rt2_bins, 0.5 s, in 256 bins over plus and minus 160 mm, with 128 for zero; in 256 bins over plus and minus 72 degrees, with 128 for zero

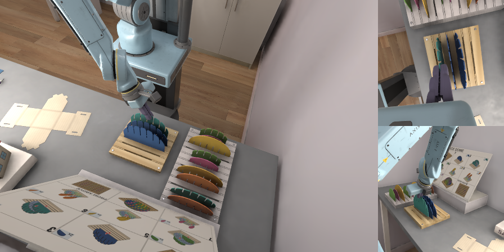R 427 242 905, 5 50 -86, 100 0 6, 1. Camera 779 448 1447, -56 -10 -82, -33 94 11

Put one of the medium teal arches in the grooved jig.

0 129 129 117 128 128 128 255
